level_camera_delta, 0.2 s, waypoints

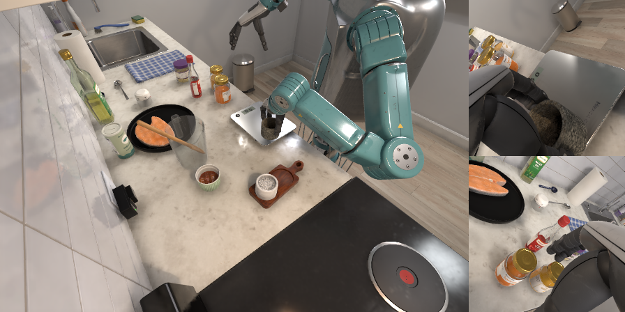R 37 341 808, 0 100 0, -98 0 19, 96, tips 15 -12 123, 21 106 124, 4 106 125. L 103 496 554, 0 100 -1, 29 -1 -96, 57, tips 15 -11 124, 21 -82 125, 4 -84 125. Camera 579, -4 76 65, 100 5 0

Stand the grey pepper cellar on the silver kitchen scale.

R500500500 L495504548501513500485t501478497i499515498m500508498
